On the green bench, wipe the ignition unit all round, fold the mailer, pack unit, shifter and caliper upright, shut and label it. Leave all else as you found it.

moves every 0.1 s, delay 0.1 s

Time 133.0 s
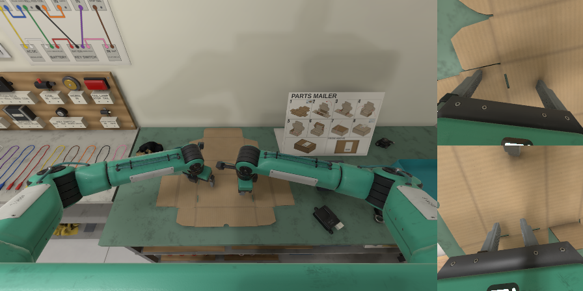C550 R522674333500600505504495600060e610612301 L478686352505599514592501461107e392614307 E500550

R498487456e508503492
R499478470e505498498
R499462490e503488507
R499470500
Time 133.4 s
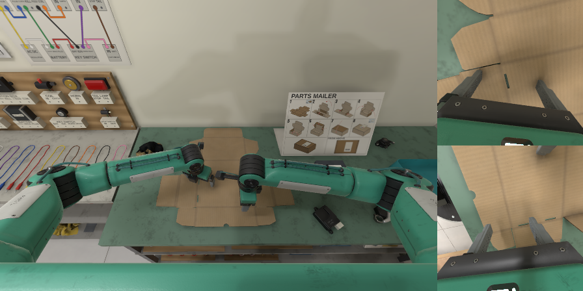C550 R521663321500600506504494600073e613610301 L478686353505599514592501461107e392615308 E500550

hold
hold
hold
hold
R498488499500500500515
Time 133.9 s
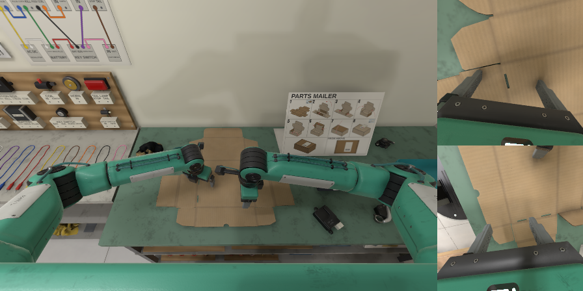C550 R521660321500600505504495600073e612609301 L478686352505599514592501461107e392615307 E500550

R497478497500500500516
R497482497
R497494498
R497500498
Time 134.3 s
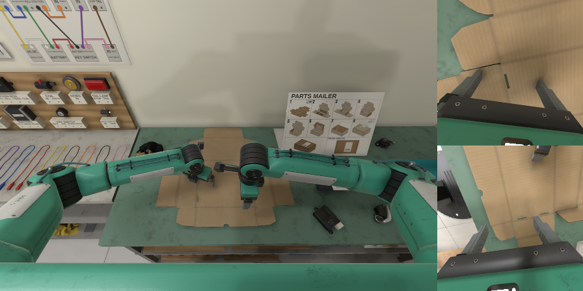C550 R520654320500600505504495600089e612607303 L478686353505599514592501461107e393615308 E500550

R497501498
R497501497
R497502497500499500503
R496503497
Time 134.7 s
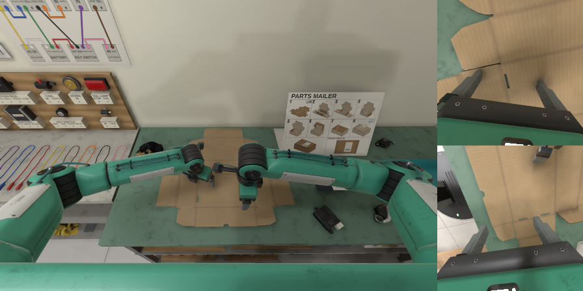C550 R519654319500600505504495600089e611608303 L478686352505599514592501461107e392615307 E500550

R496503497
R496503496
R496502496
R496503497
